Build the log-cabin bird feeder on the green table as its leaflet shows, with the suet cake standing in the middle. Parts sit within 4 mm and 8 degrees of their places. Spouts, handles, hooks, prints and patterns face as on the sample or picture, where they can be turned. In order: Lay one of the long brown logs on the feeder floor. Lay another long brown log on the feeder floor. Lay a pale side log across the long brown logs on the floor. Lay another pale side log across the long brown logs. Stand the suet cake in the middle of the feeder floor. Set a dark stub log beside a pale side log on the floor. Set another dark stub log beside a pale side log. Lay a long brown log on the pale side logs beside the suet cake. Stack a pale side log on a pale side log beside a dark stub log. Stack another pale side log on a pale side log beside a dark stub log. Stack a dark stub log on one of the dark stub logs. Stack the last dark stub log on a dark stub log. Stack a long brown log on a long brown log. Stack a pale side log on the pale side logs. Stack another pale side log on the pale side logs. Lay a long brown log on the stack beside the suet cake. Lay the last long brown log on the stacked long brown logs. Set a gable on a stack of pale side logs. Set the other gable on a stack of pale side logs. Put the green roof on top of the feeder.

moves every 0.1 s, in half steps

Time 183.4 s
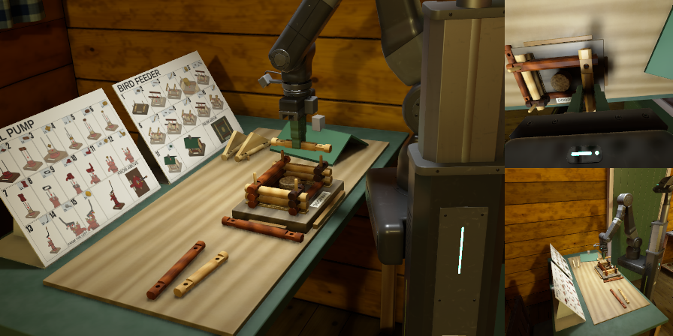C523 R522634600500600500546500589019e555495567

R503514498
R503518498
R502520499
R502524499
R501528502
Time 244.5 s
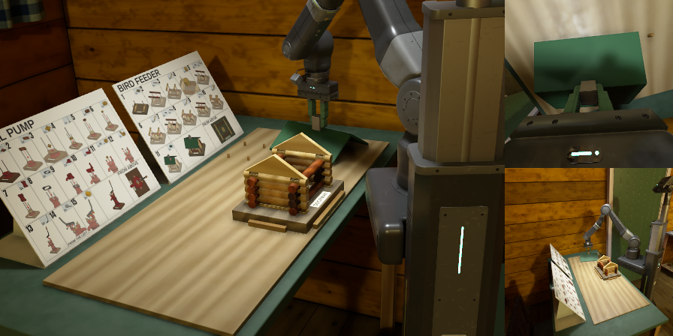C523 R541646672500600500425500566027e554516615

R501454494500502500496
R500428487500506500500
R496414475500514500500
R491414463500524500500
R487420452500532500500
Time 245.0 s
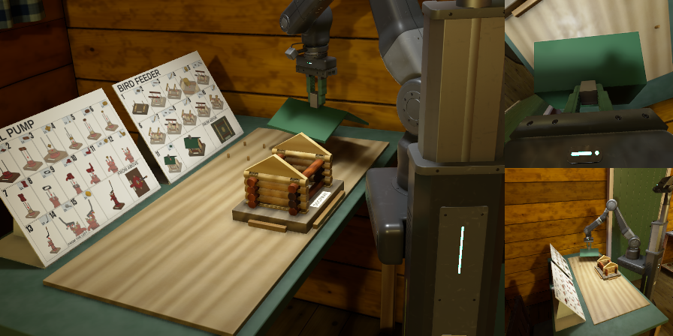C523 R539626666500600500435500576027e559505603

R485428440500536500500
R482436430500536500500
R480446424500534500500
R478454421498534501500
R478460418498536501500
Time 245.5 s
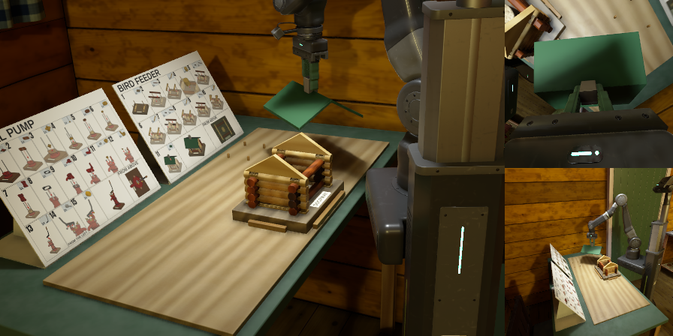C523 R534610646500600500465500594027e565495583

R478466415500536500500
R477472413500536500500
R476478412498536501500
R475484410498534501500
R475490410498534501500
